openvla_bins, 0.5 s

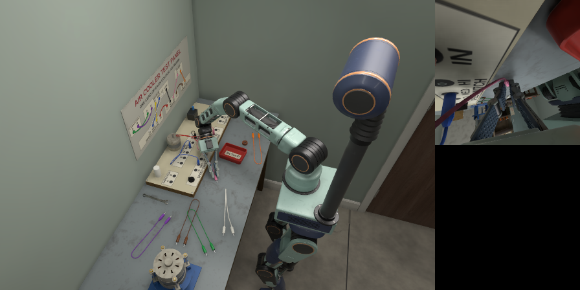R -14 148 1556, 23 97 -9, 96 -21 18, 11. Base. Camera 1245, -2 -69 -72

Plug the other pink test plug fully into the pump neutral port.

131 84 101 141 118 122 0 128 128 128
